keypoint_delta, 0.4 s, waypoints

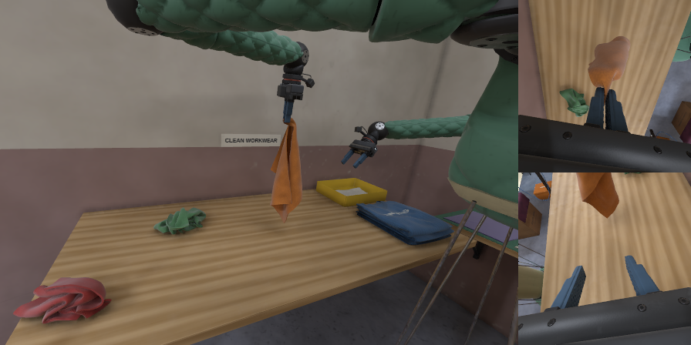R 429 228 1022, -63 71 -32, -45 0 89, 60. L 105 44 874, -3 100 8, 29 9 -95, 5. Base. Camera 531, 2 28 96, 100 -7 0

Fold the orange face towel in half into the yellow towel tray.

R487492501511501497505501483 L505498497498500505509501498 B500500500
